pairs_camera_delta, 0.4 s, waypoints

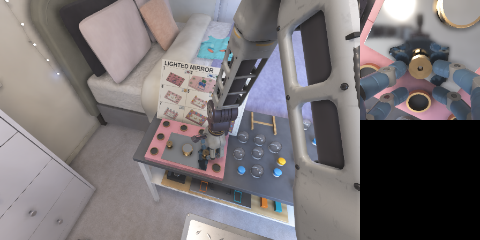R 128 132 698, 0 64 77, -30 -73 61, 30, tips 18 -23 147, 18 23 146, -18 23 146, -18 -23 147. Base. Camera 672, 0 -64 -76

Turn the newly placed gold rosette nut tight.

position x=-12 y=-9 z=+8 rotation rx=+0.0 ry=-35.1 rz=-41.7 grip=+1 thumb thumb_x=+0 thumb_y=-1 thumb_z=-1 index index_x=+0 index_y=+0 index_z=+0 middle middle_x=+0 middle_y=+0 middle_z=+0 ring ring_x=+0 ring_y=-1 ring_z=+0 | base forward=+0 left=+0 turn_left=+0.0
